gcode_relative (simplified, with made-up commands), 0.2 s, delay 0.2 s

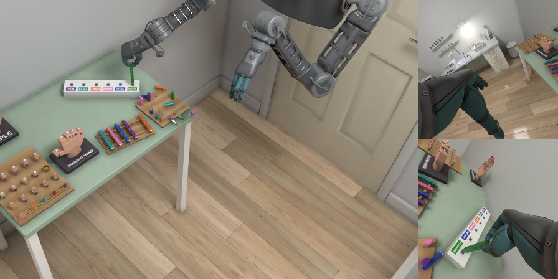R 388 -521 917, -17 -19 -97, 64 -77 4, 0, tips 15 35 124, 16 57 125, 7 44 63, -10 42 56. L 459 -3 1138, 0 0 -100, -100 0 0, 96, tips 15 12 123, 21 -106 124, 4 -106 125, -13 -107 122. Base. Camera 1614 468 2301, -58 -29 -76, -51 85 7

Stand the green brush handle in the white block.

T1 G91 G1 X0.2 Y0.1 Z-1.5 A0.0 B0.0 C0.0 S0.0
